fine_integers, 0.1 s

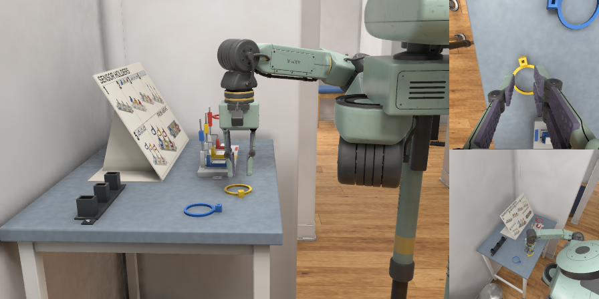R 472 -150 64, 0 0 -100, 100 -1 0, 27. Base. Camera 420 823 369, 8 -96 -26, -100 -8 -2
47212,-15045,6447,22331,22092,-46,2729,0,0,0

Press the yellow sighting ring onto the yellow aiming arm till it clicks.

46866,-13696,6047,20164,24194,-23,2732,-1,-3,0
